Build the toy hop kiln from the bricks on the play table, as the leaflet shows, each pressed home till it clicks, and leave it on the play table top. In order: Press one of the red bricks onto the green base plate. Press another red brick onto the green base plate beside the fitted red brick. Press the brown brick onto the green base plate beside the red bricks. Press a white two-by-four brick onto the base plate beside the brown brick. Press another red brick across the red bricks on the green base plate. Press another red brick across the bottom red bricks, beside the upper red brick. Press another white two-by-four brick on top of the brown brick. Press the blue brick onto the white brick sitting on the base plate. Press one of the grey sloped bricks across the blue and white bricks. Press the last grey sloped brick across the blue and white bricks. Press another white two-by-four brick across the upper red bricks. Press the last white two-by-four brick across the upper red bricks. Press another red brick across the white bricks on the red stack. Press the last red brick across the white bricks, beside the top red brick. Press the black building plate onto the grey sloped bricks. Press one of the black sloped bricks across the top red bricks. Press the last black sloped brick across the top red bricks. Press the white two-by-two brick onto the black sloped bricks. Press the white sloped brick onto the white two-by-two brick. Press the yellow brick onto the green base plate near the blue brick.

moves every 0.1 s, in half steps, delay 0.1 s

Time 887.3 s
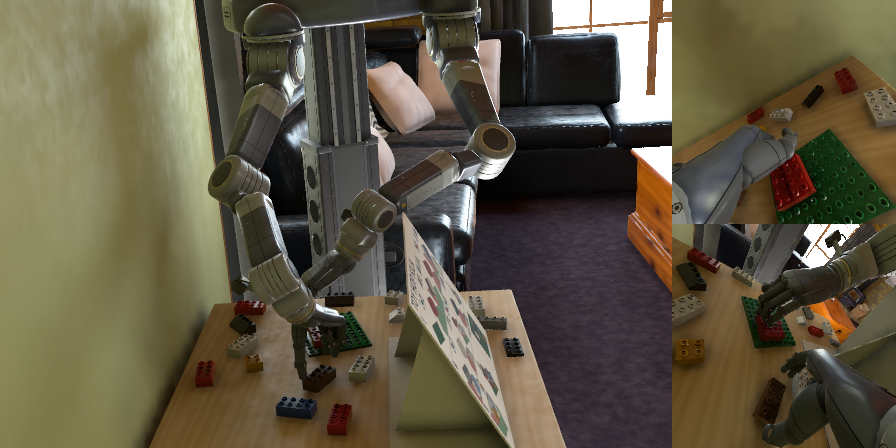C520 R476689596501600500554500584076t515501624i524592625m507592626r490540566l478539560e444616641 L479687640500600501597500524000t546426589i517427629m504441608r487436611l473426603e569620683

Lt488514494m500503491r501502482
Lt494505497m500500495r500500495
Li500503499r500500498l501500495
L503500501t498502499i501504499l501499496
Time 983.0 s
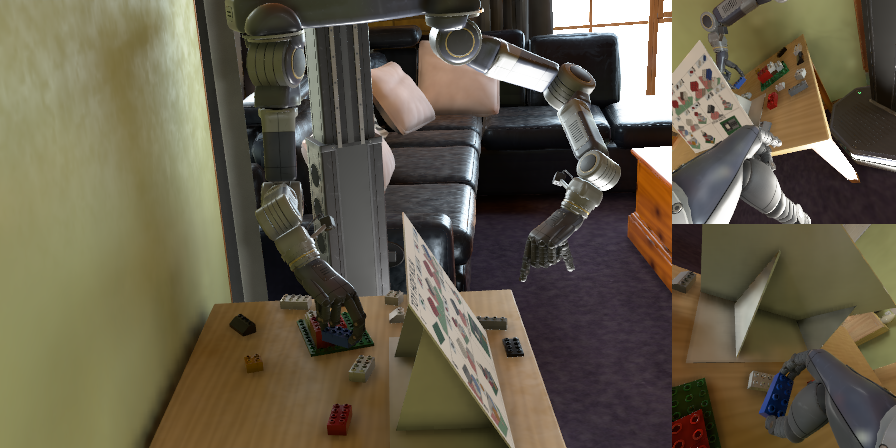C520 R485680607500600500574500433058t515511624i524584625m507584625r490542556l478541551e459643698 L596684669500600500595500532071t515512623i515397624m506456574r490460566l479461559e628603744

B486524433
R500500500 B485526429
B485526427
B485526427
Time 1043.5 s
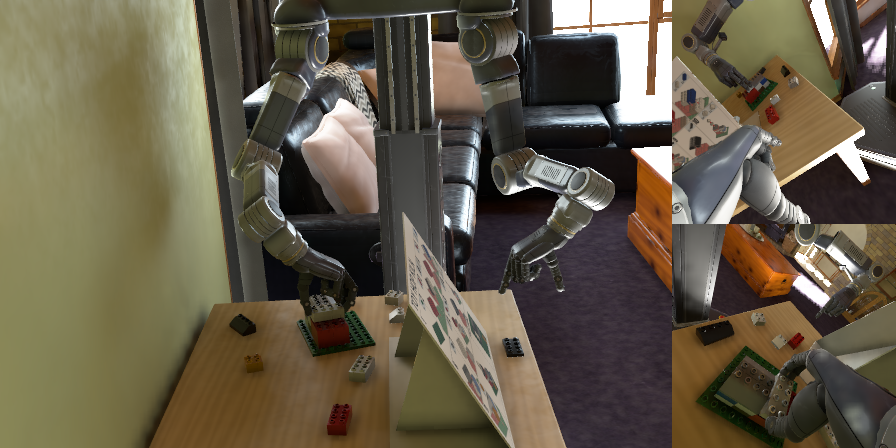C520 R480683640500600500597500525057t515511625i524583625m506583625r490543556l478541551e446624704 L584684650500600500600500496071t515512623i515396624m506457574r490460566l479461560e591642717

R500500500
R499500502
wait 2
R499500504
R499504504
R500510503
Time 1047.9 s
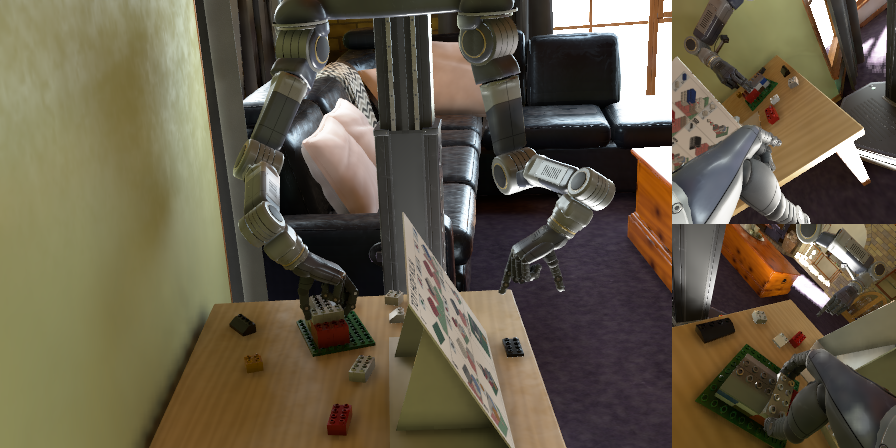C520 R481685640500600500597500525060t516508624i524583625m506583624r490543556l478541551e447624704 L584684650500600500600500496071t515512623i515396624m506457574r490460566l479461560e591642717

R498498503t500497500i500503500m500503500
R499496504t500494500i500504500m500504500r500500501l500500501
R499490504500502500500t500492499i500509500m500509500r500500503
R496482505500506500500t499495500i500506500m500506501r500499503l501498505e489496504
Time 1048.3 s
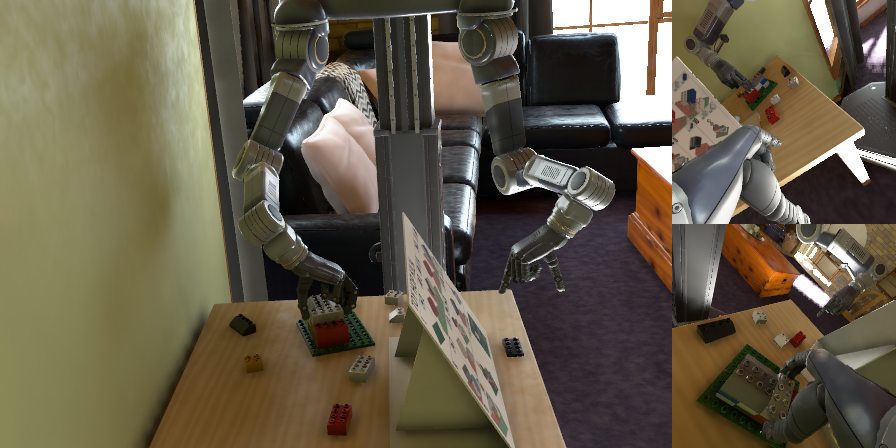C520 R480685640500600501597500525067t516505624i524586625m507586624r490542556l478541551e447624704 L584684650500600500600500496071t515512623i515396624m506457574r490460566l479461560e591642717

R487462507500518500500t499499500r500498506l500499503
R475442513500534500500l501498504 L499500502
R460430519500552500500r500500504l501498503
R450430525500564500500r500500502l501499503
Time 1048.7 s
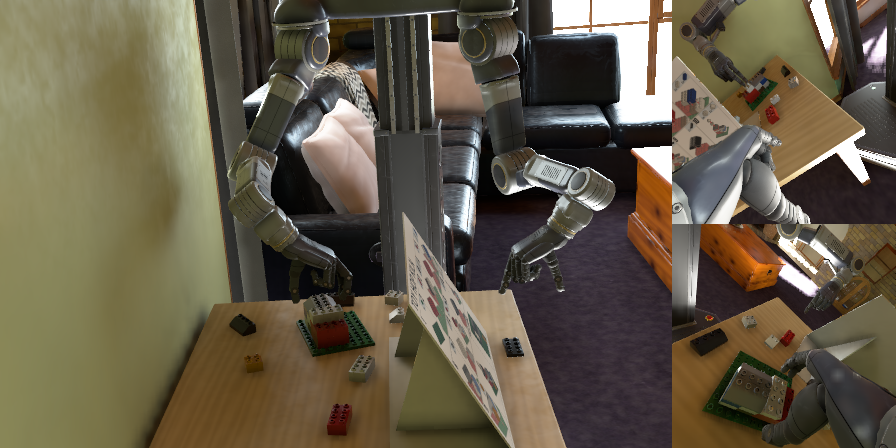C520 R476675642500600501600500506077t515501624i524592625m507592625r490540563l479539556e443626710 L584684650500600500600500496071t515512623i515396624m506457574r490460566l479461560e591642717

R445448528500570500500r500500502
R444468527500574500500
R444484527500576500500r500500501l500501501
R445496528500574500500
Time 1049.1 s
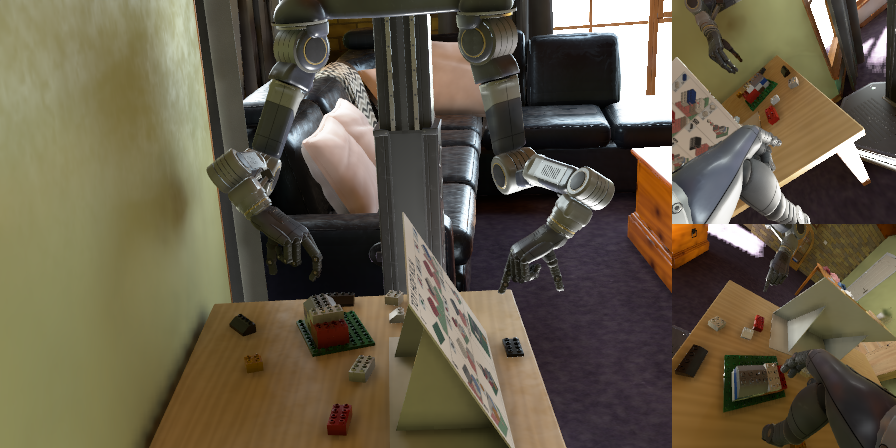C520 R464664648500600500588500452077t515501624i524592625m507592625r490540565l479539559e444634728 L584684650500600500600500496071t515512623i515396624m506457574r490460566l479461560e591642717

R446500527500574500500l500500501
R446500527499572502500
R453500525500562503500
R463500519502548501500
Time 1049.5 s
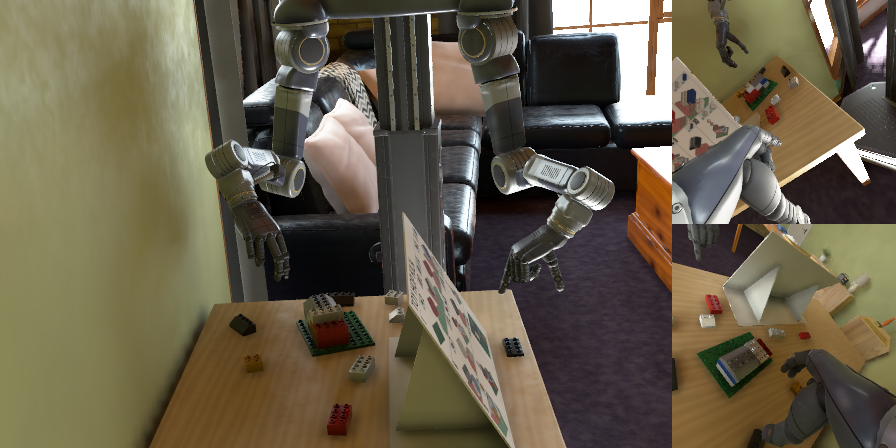C520 R452664654500600499549499413077t515501624i524592625m507592625r490540566l479539560e457641741 L584684650500600500600500496071t515512623i515396624m506457574r490460566l479461560e591642717

R476500512500530500500
R489500507500514500500
R498500503500506500500
hold
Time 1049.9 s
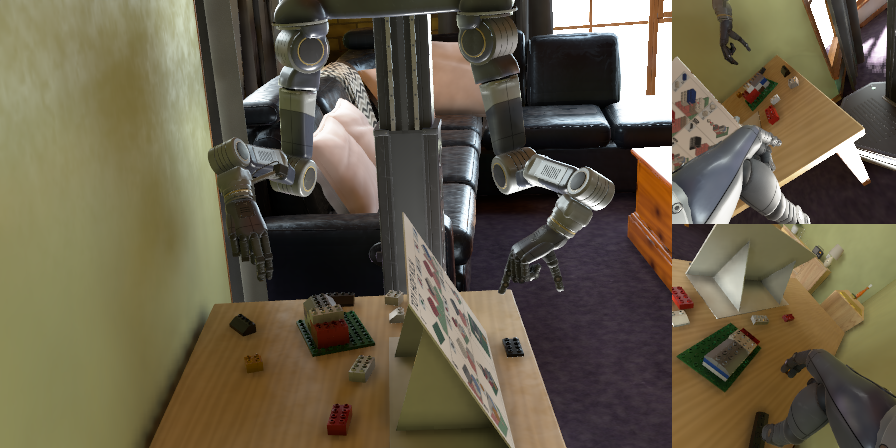C520 R447664656500600500530500405077t515501624i524592625m507592625r490540566l479539560e463643745 L584684650500600500600500496071t515512623i515396624m506457574r490460566l479461560e591642717

hold
hold
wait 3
B501498505
B504495515
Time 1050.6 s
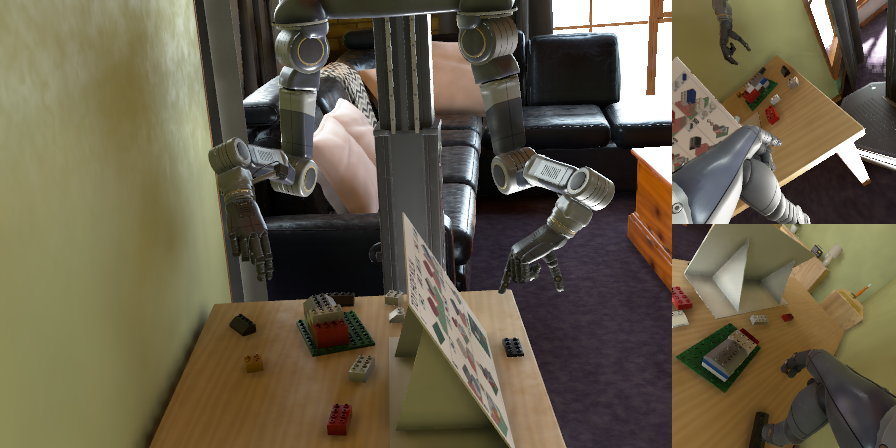C520 R447664656500600500530500405077t515501624i524592625m507592625r490540566l479539560e463643745 L584684650500600500600500496071t515512623i515396624m506457574r490460566l479461560e591642717

B507490528
B510486541
B513482552
B516479561
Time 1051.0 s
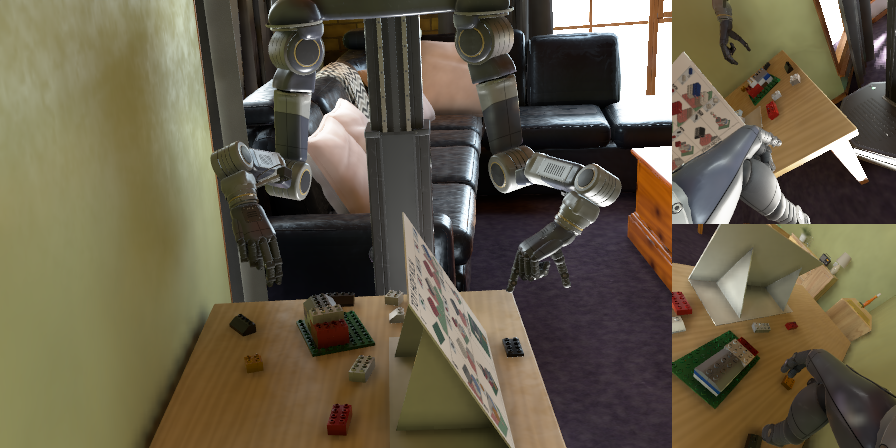C520 R453664645500600500540500408077t515501624i524592625m507592625r490540566l479539560e460643738 L589684653500600500600500506071t515512623i515396624m506457574r490460566l479461560e590642720

B517477568
B518476572
B519476573
B519476572
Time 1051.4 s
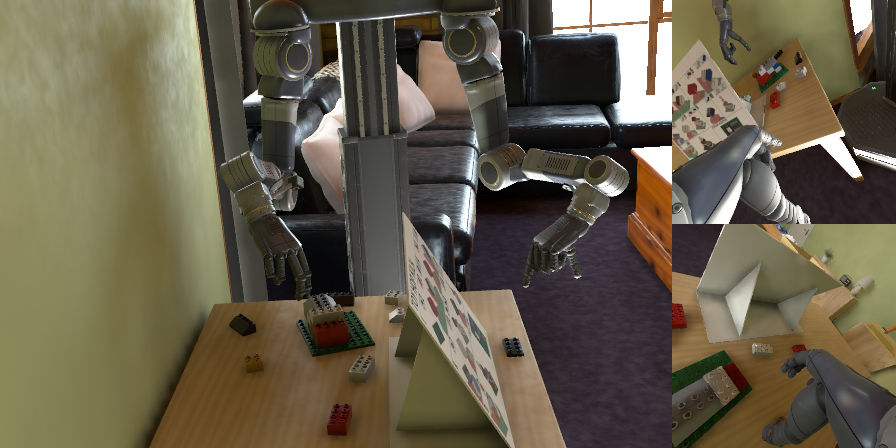C520 R466664625500600500558500419077t515501624i524592625m507592625r490540566l479539560e454643718 L598684662500600500596500527071t515512623i515396624m506457574r490460566l479461560e585642727

B517477568
B515479562
R499498503 B513482553
B511486543
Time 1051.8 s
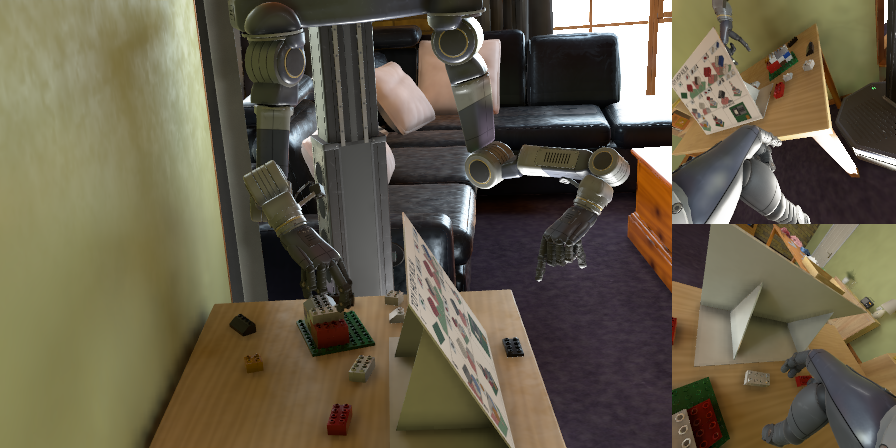C520 R484665609500600500574500432077t515501624i524592625m507592625r490540566l479539560e453643697 L605684672500600500589500546071t515512623i515396624m506457574r490460566l479461560e579642733

B508490531
B504494517
hold
hold
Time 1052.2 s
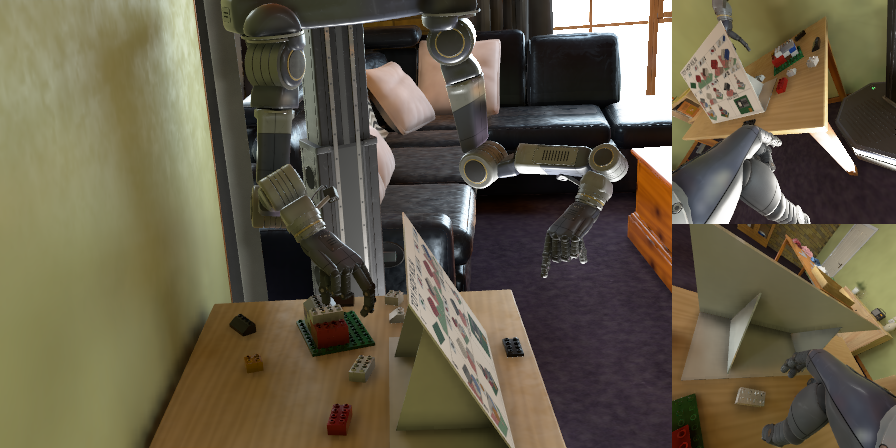C520 R491665603500600500579500438077t515501624i524592625m507592625r490540566l479539560e454643686 L607684676500600500585500553071t515512623i515396624m506457574r490460566l479461560e575642735

hold
hold
hold
hold
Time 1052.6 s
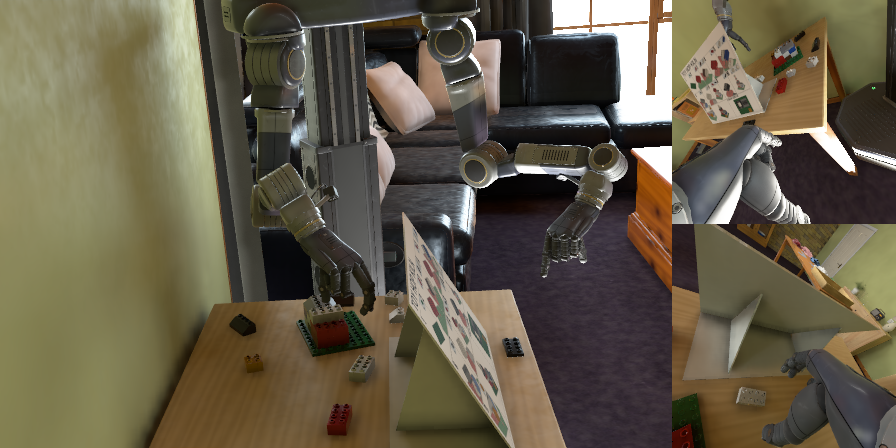C520 R491664604500600500579500438077t515501624i524592625m507592625r490540566l479539560e454643687 L607684676500600500585500553071t515512623i515396624m506457574r490460566l479461560e575642735

hold
hold
hold
hold
hold
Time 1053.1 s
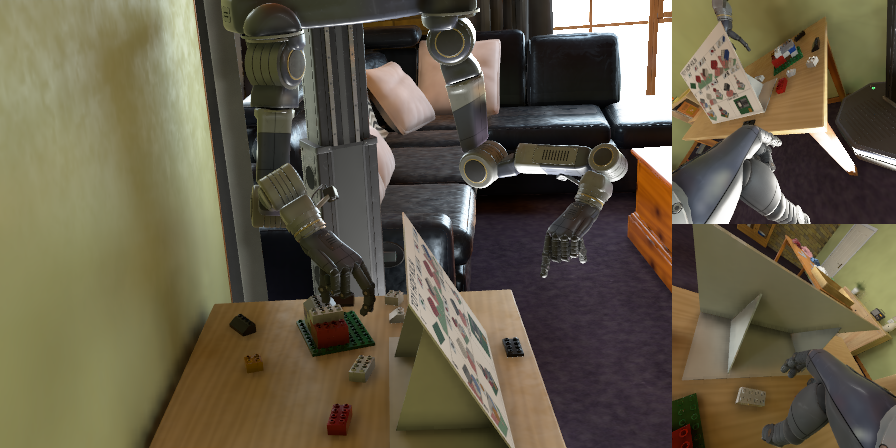C520 R491664604500600500579500438077t515501624i524592625m507592625r490540566l479539560e454643687 L607684676500600500585500553071t515512623i515396624m506457574r490460566l479461560e575642735

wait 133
R501500502500496500500
R501502502500490500500
R500508500500476500500
R502514499500462500500
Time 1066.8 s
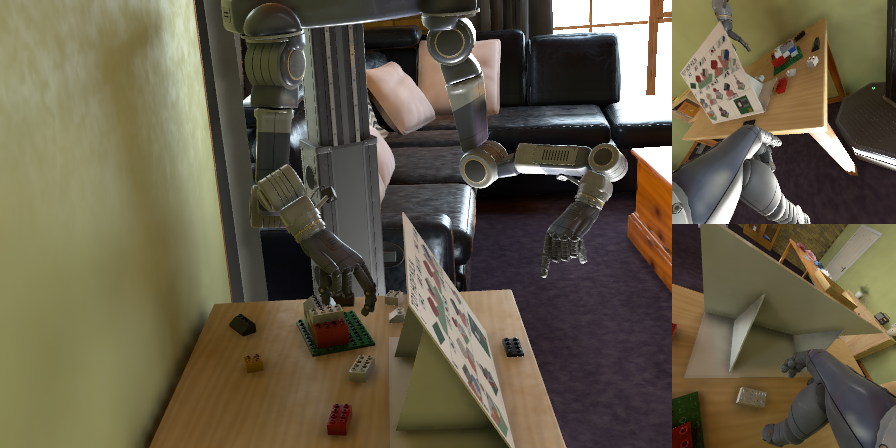C520 R491665604500600500582500443077t515501624i524592625m507592625r490540566l479539560e453642686 L607684676500600500585500553071t515512623i515396624m506457574r490460566l479461560e575642735

R504520501500448500500
R504526501500438500500
R504528499499434498500
R504530501501432497500
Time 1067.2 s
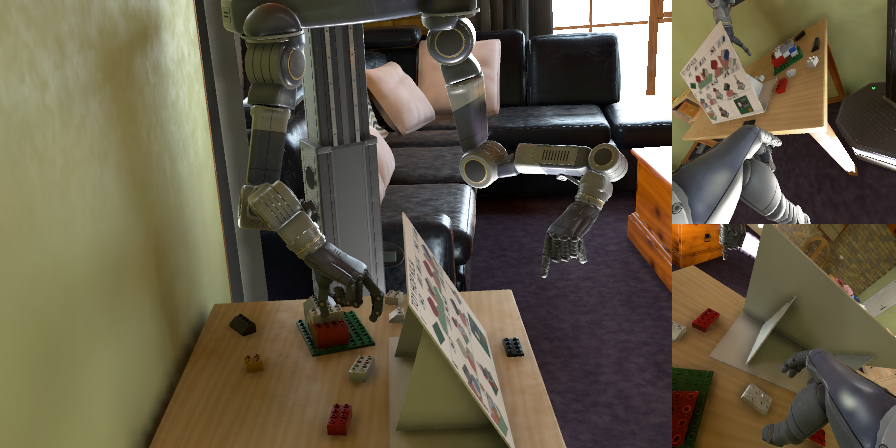C520 R492670603500600500598500481077t515501624i524592625m507592625r490540566l479539560e449640677 L607684676500600500585500553071t515512623i515396624m506457574r490460566l479461560e575642735

R506530500500432500500
R506530500500432500500
R504530501500432500500
R504530501499432498500
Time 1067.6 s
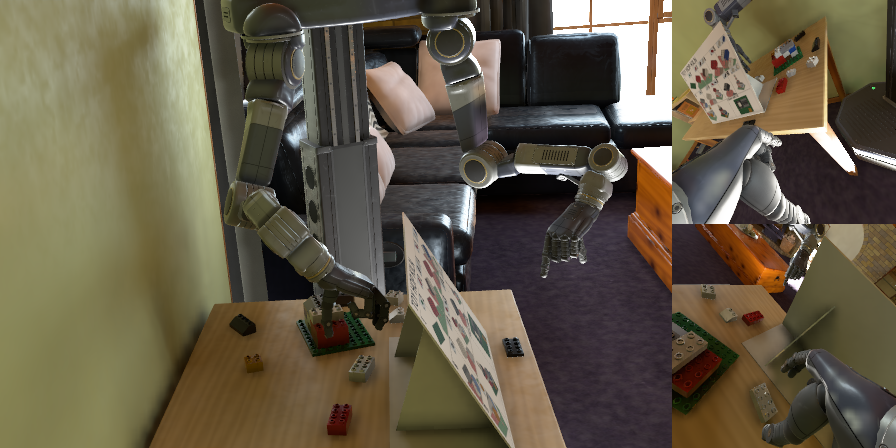C520 R494676603500600501596500527077t515501624i524592625m507592625r490540566l479539560e445634663 L607684676500600500585500553071t515512623i515396624m506457574r490460566l479461560e575642735

R506530500499432498500
R506530500500434500500
R506528500500434500500
R504526501500436500500
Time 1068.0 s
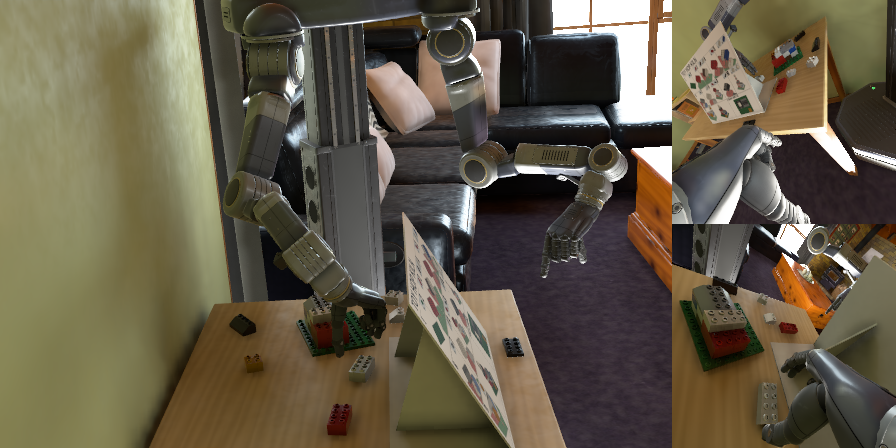C520 R495684603500600501565499576077t515501624i524592625m507592625r490540566l479539560e448626649 L607684676500600500585500553071t515512623i515396624m506457574r490460566l479461560e575642735

R504522501498448501500
R503516501497462499500
R500508500499478498500
R499504503500490500500
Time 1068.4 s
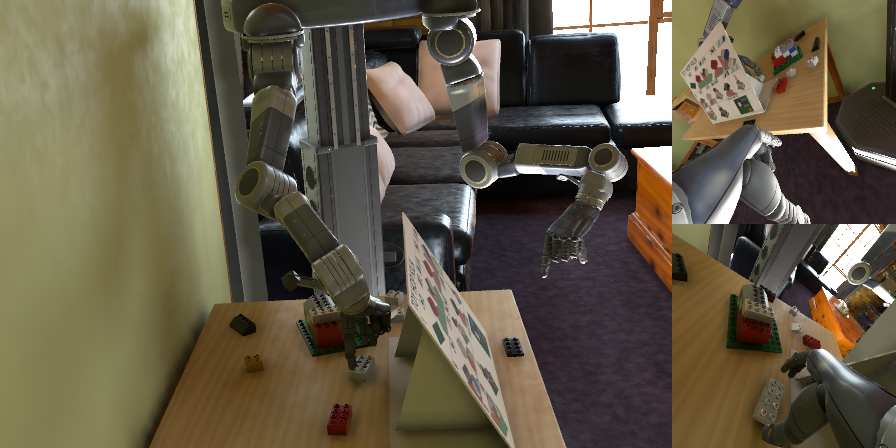C520 R496689602500600501534499594077t515501624i524592625m507592625r490540566l479539560e456620640 L607684676500600500585500553071t515512623i515396624m506457574r490460566l479461560e575642735

hold
hold
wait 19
R498502501
R497508499
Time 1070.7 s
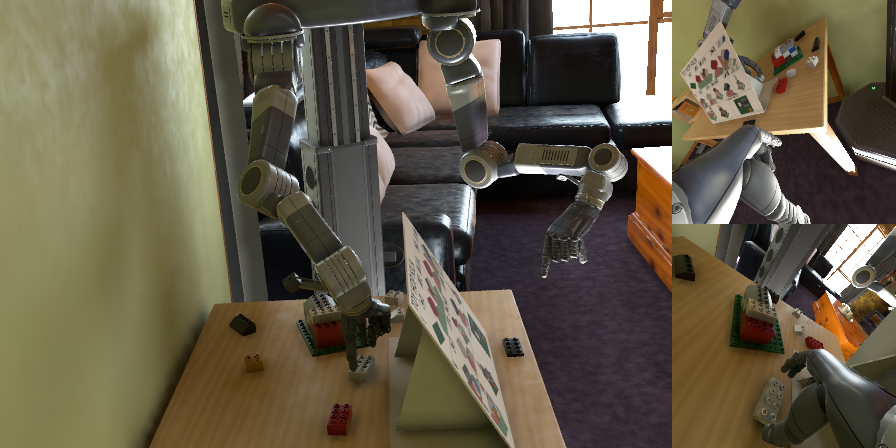C520 R496689602500600501532499595077t515501624i524592625m507592625r490540566l479539560e457619640 L607684676500600500585500553071t515512623i515396624m506457574r490460566l479461560e575642735

R498518501
R499524503t500505500i500495500m500496500
R501520502t500506500i500494500m500495500
R500512500t500506500i500494500m500495500
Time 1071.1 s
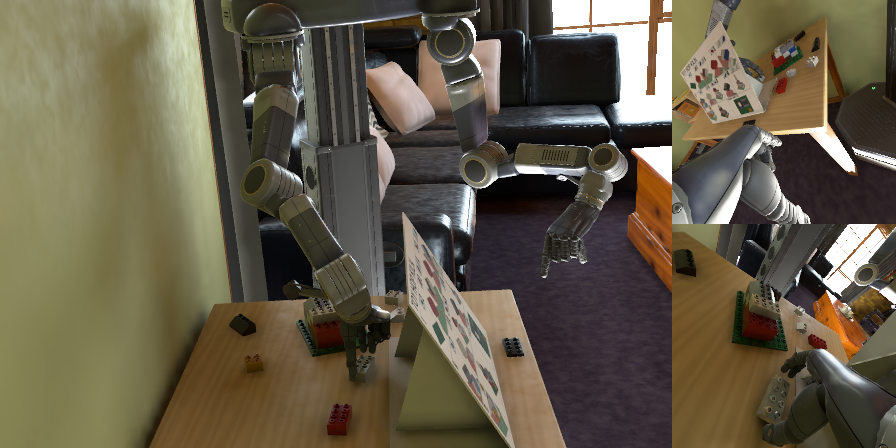C520 R496693602500600501532499595074t515502624i524591625m507591625r490540566l479539560e460619639 L607684676500600500585500553071t515512623i515396624m506457574r490460566l479461560e575642735

Rt500505500i500494500m500495500
R499500503t500505500i500495500m500495500
Rt500505500i500495500m500495500
Rt500499500i500500501m500499500
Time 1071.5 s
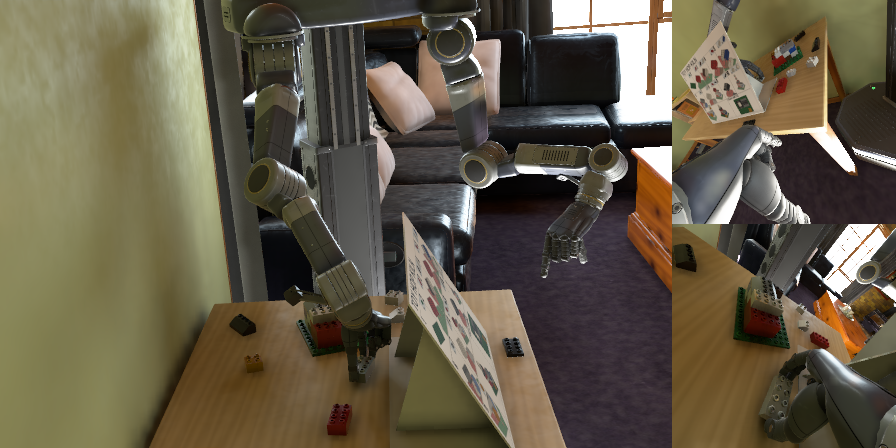C520 R496695602500600501532499595062t515508624i524584625m506585625r490540566l479539560e461618638 L607684676500600500585500553071t515512623i515396624m506457574r490460566l479461560e575642735

Rt501513500i499494500m500495499r500500499l500500499
Rt501527497i499487499m500489498r500500497l501500497
Rt502537493i499482497m499483496
R499498503r500500497l501501497
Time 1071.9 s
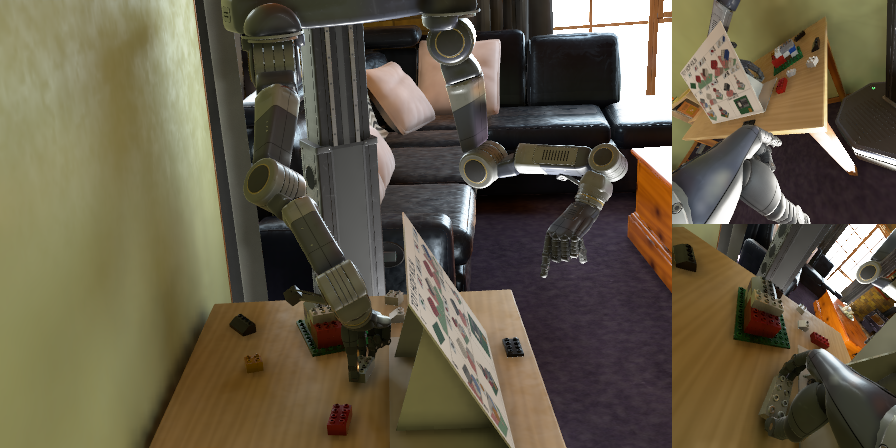C520 R496695602500600501532499595059t515509625i524583626m507583625r490540564l479539558e461618639 L607684676500600500585500553071t515512623i515396624m506457574r490460566l479461560e575642735

R497492505498504501500t503536492i499481497m499482496r500500497l501500497
R494484513498510501500r500500497l500500498e468512512
R487466525500522500500r500500497l500500498
R483450537500532500500
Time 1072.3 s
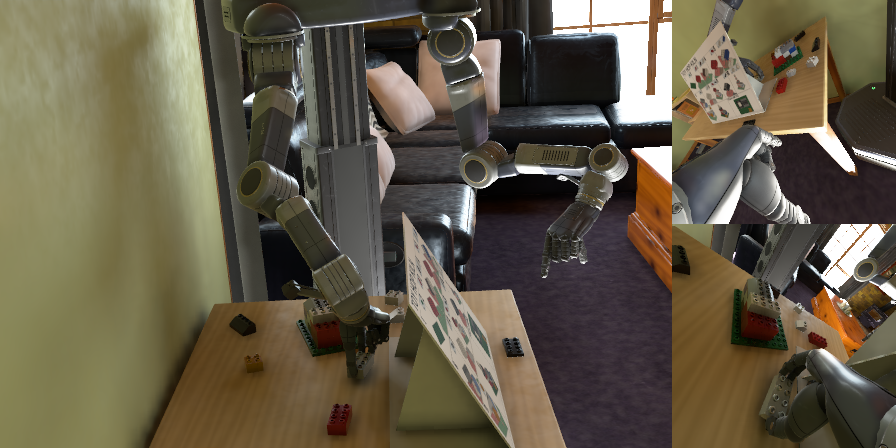C520 R495692604499600500538500593057t515510625i524582625m506583625r490540560l479539555e457620640 L607684676500600500585500553071t515512623i515396624m506457574r490460566l479461560e575642735

R476444550499544498500i498481497r500501497l500501498
R472440562500556500500
R469446567502562499500
R470466569502564499500r499501499l500501499
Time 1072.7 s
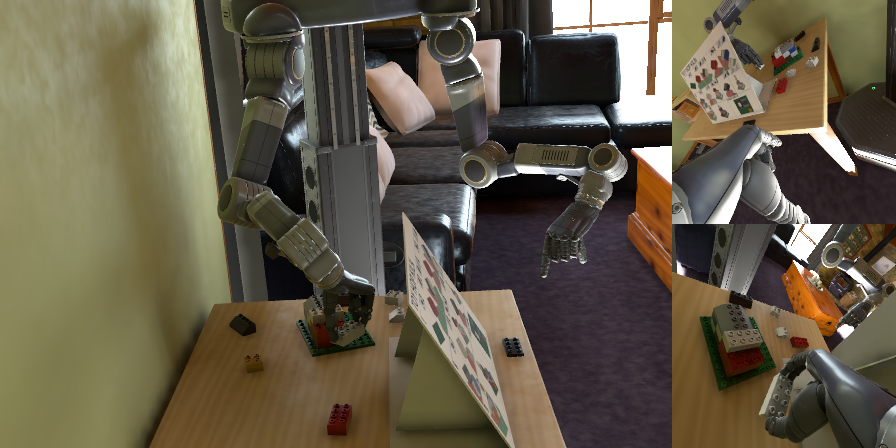C520 R490680615500600500569500573057t515510625i523582625m506583625r491541557l479540552e444631658 L607684676500600500585500553071t515512623i515396624m506457574r490460566l479461560e575642735

R471484566500562500500
R474494557500554500500
R481498544501542502500r500501499l500501499
R487498532501530502500
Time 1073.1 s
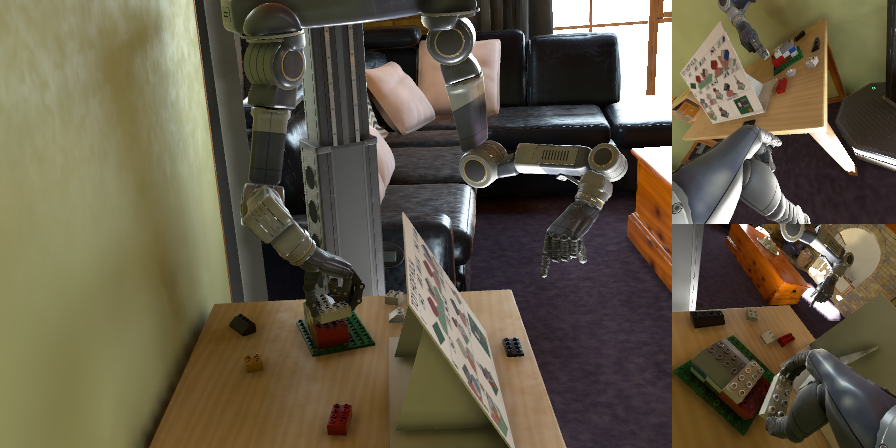C520 R484677628501600500593499536057t515510625i523582625m506583625r490542557l478541552e449642686 L607684676500600500585500553071t515512623i515396624m506457574r490460566l479461560e575642735

R490500520500518500500
R493500511500508500500
R497500505
R499500503503500501500
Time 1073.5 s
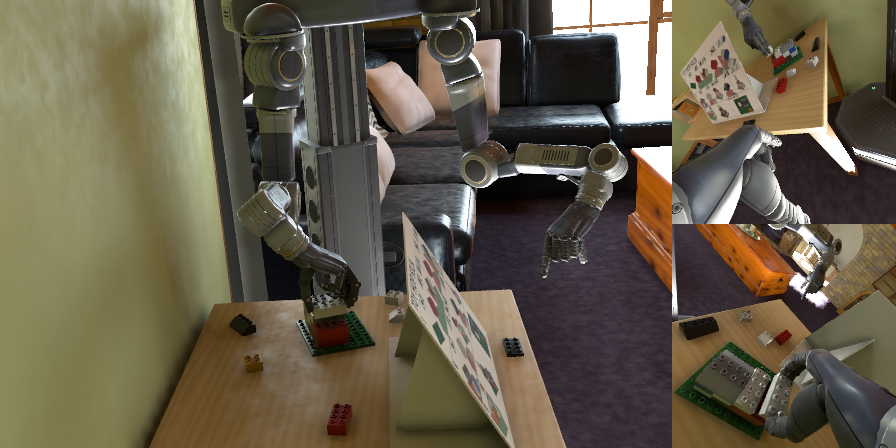C520 R482677632501600500597500524057t515510625i523582625m506583625r490542556l478542551e457643695 L607684676500600500585500553071t515512623i515396624m506457574r490460566l479461560e575641735

hold
R499500503500500500500
hold
hold
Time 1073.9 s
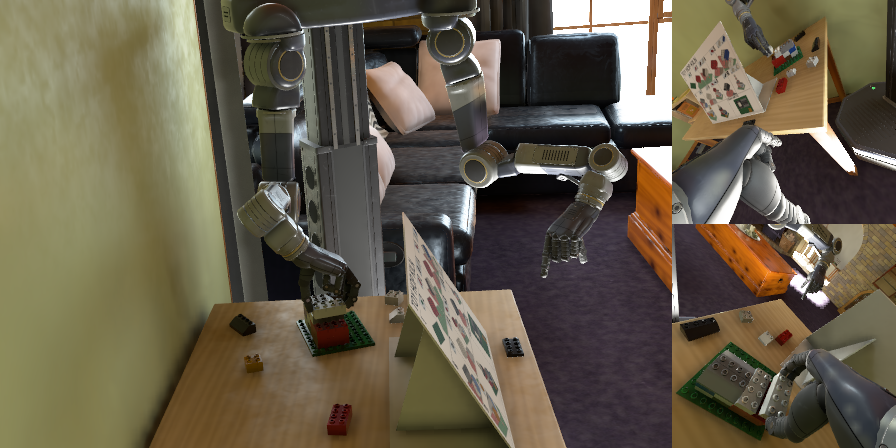C520 R482677632500600501597500524057t515510625i523582625m506583625r490542556l478542551e457643695 L607684676500600500585500553071t515512623i515396624m506457574r490460566l479461560e575642735

hold
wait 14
R503508501
R503516501500502500500
R501518504
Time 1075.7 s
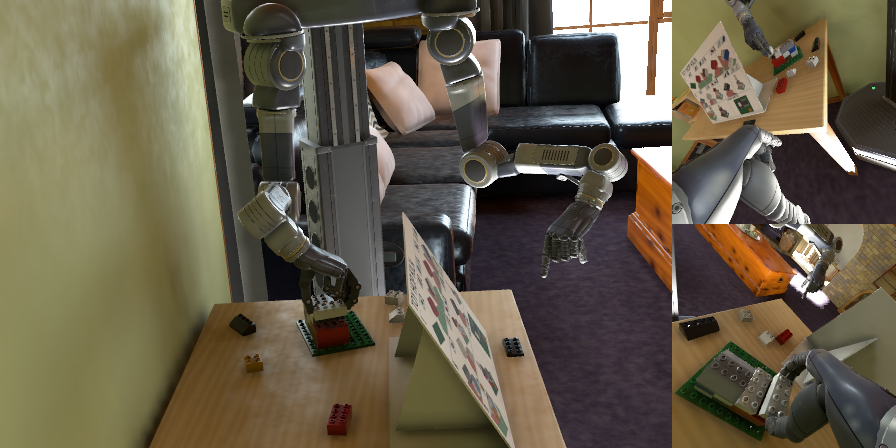C520 R482678632500600501597500524057t515510625i523582625m506583625r490542556l478542551e457643695 L607684676500600500585500553071t515512623i515396624m506457574r490460566l479461560e575642735

R499518504
R499514503
R498508501
R498506501
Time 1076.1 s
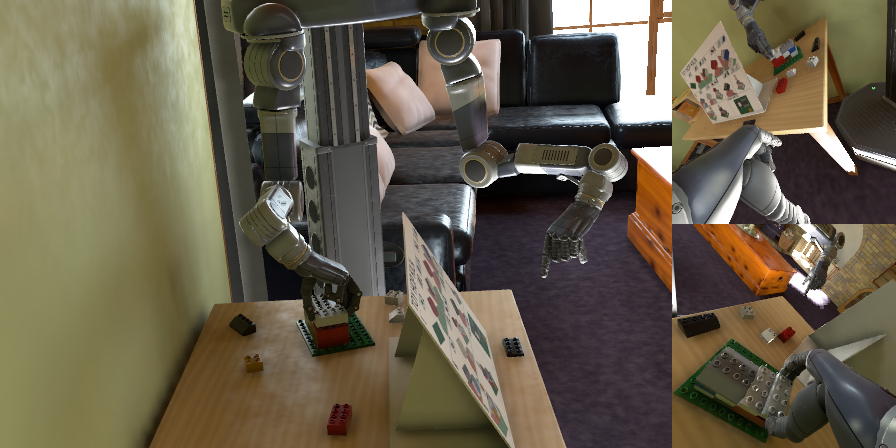C520 R482682632500600501597500523057t515510625i523582625m506583625r490542556l478542551e459643696 L607684676500600500585500553071t515512623i515396624m506457574r490460566l479461560e575642735

R499504503
R500502500
hold
R498500501
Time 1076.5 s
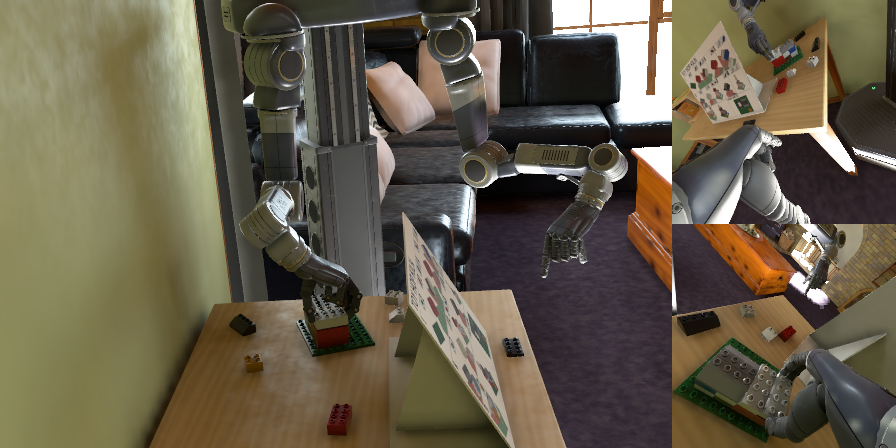C520 R482683632500600501597500523057t515510625i523582625m506583625r490542556l478542551e459643696 L607684676500600500585500553071t515512623i515396624m506457574r490460566l479461560e575642735

R497500503
hold
R499500504
R499504503
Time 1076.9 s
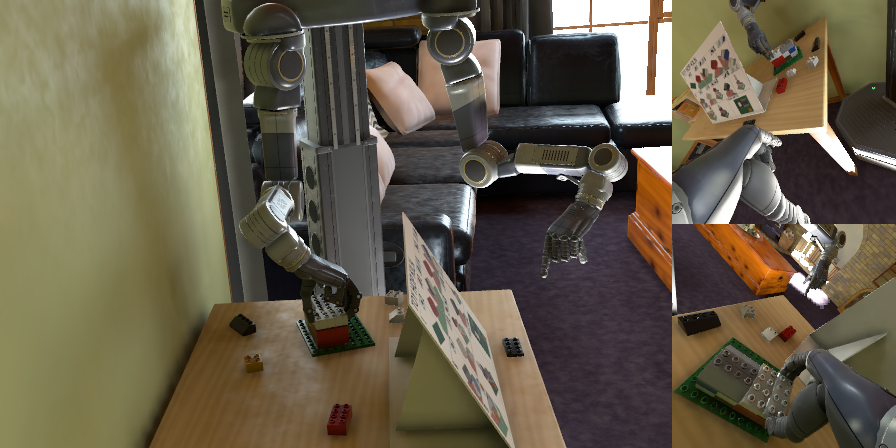C520 R482683632500600500597500523057t515510625i523582625m506583625r490542556l478542551e459643696 L607684676500600500585500553071t515512623i515396624m506457574r490460566l479461560e575642735

R501508502
R500514500
R498522501
R498524501500500500500m500484497r500501500
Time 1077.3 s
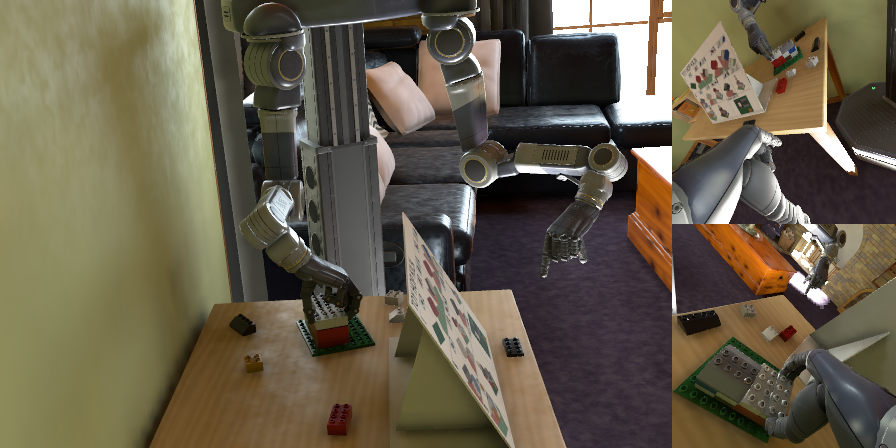C520 R482684633500600500597500523057t515510624i523582625m506582625r490542556l478542551e459643696 L607684676500600500585500553071t515512623i515396624m506457574r490460566l479461560e575641735

R498524501
hold
hold
R498520501
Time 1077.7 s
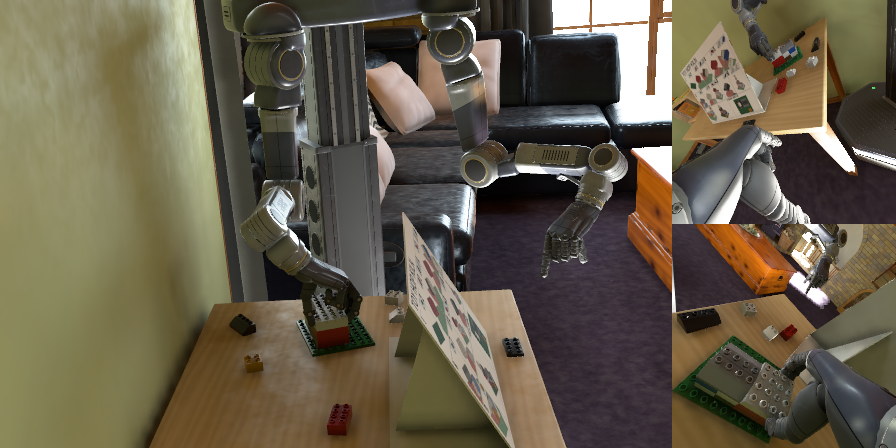C520 R482685633501600500597500523057t515510624i523582625m506582625r490543556l478542551e459643697 L607684676500600500585500553071t515512623i515396624m506457574r490460566l479461560e576641735

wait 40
R498512501t501519498i500491499m500492499
R498506501t499500500i500499500m500499500
R498502501t500499500i500501500m500501500
R498500501t500498500i500502500m500502500
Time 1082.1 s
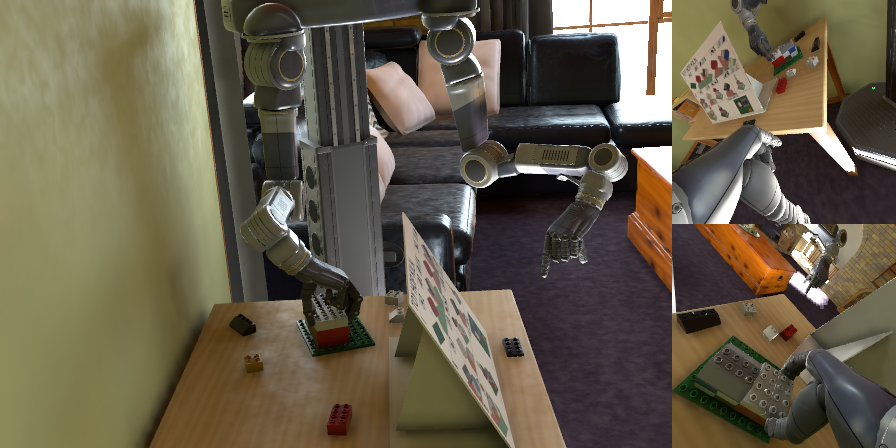C520 R482685633500600500597500523059t515508624i524582625m507583625r490543556l478542551e459643697 L607684676500600500585500553071t515512623i515396624m506457574r490460566l479461560e576642735

R498498501t500497500i500504500m500503500
R499496503t500493500i500508500m500508500r500499502l500499501
R499488503t500493500i500508500m500509500r500500504l501497503
R498482501500502500500t500496500i500505500m500505500r500499504l500499504
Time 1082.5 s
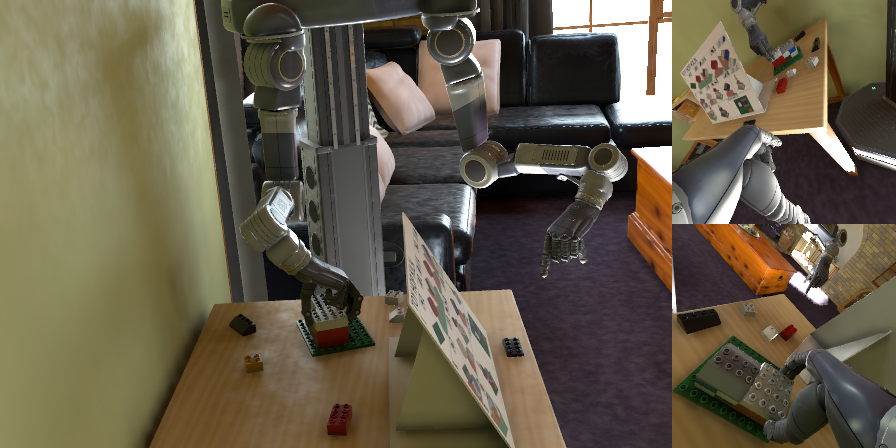C520 R482684632500600500597500523069t515504624i524588625m507587625r490543556l478542551e459643697 L607684676500600500585500553071t515512623i515396624m506457574r490460566l479461560e575642735

R500482494500506500500t501500500l500499503
R501486483499514498500t500501500r500497504l500501504
R500492462499530498500t500501500r500498504l501499504
R500496443499546498500r500498503l501499504
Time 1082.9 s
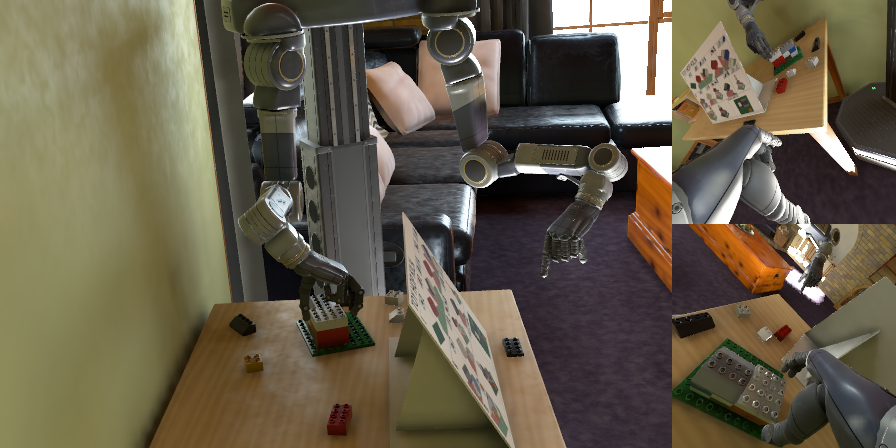C520 R483681630501600500598499518077t515500624i524593625m507593625r490541561l478540556e458643696 L607684676500600500585500553071t515512623i515396624m506457574r490460566l479461560e575642735

R500500429499556496500r500500502
R501500420499564496500r500500502
R502500417501566496500e482498485
R502500417501566496500e482498483
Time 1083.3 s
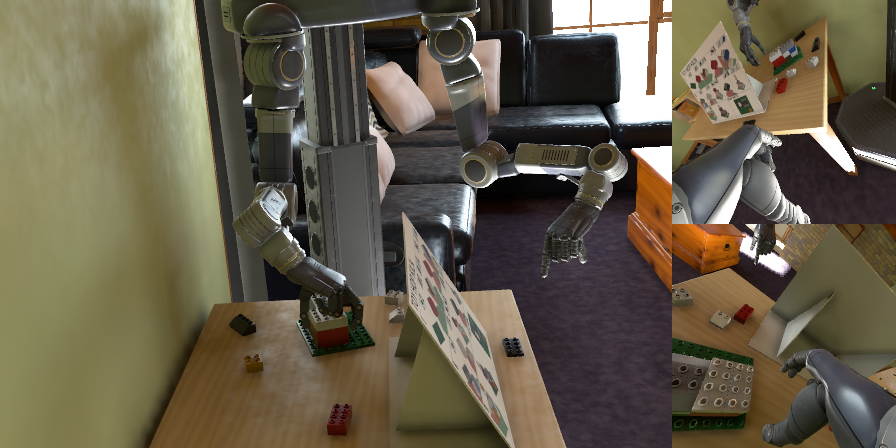C520 R483680615502600500597498477077t515501624i524593625m507593625r490540565l479539559e455643692 L607684676500600500585500553071t515512623i515396624m506457574r490460566l479461560e575642735

R501500418501566496500e486498482
R502500417501568496500e488496477
R502498417501568496500e486494471
R502500417501566496500
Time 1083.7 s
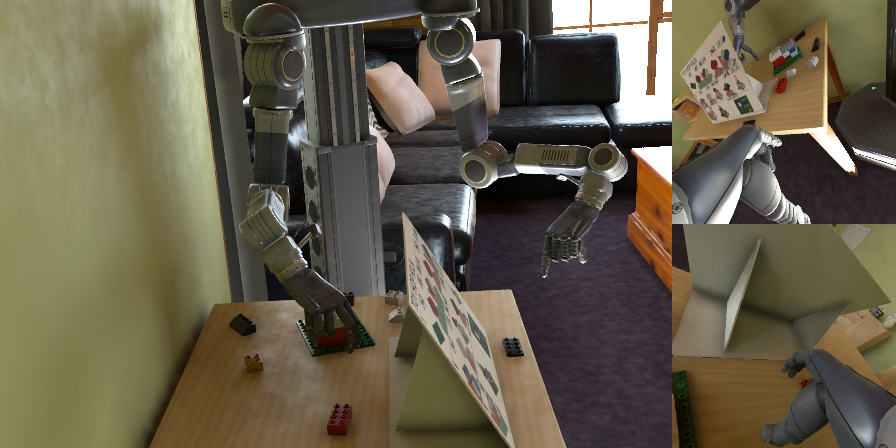C520 R484680596506600500574496432077t515501624i524593625m507593625r490540566l479539560e451642687 L607684676500600500585500553071t515512623i515396624m506457574r490460566l479461560e575642735

R502500417501566496500
R502500417503568495500
R502508417503566495500
R501516420503564497500
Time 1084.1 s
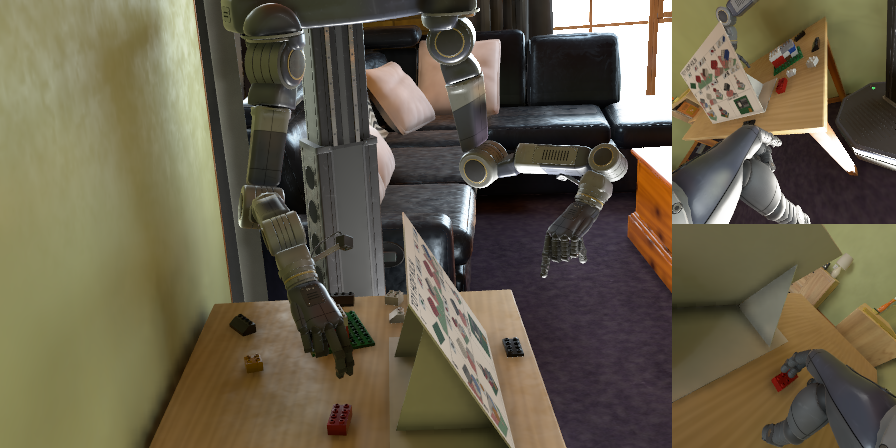C520 R484680580508600499537496407077t515501624i524593625m507593625r490540566l479539560e449640677 L607684676500600500585500553071t515512623i515396624m506457574r490460566l479461560e575642735

R502528430503556497500
R502536442501546497500
R500530466502530499500
R499516485500514500500
